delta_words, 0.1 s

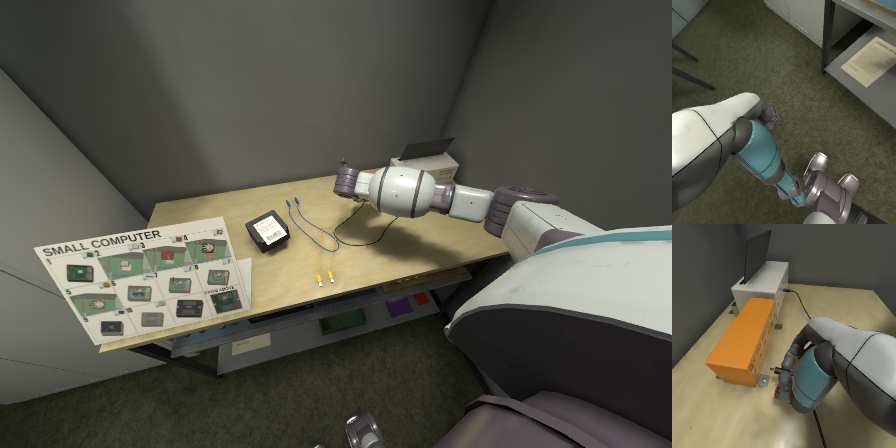R 118 649 701, -15 88 46, 99 9 14, 0, tips 25 43 133, 28 68 136, 9 56 78. L -233 844 -151, 47 88 7, 88 -47 6, 119, tips 21 14 152, 30 -130 154, 6 -130 154. Base. Head -31 49. Camera 1495, 0 75 66, 100 0 0

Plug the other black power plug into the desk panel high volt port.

R right 27 down 4 away 10 tipnear 1t501505498i501496498m500500500 L away 1 tipaway 0t500500500i500500500m500500500 B500500500
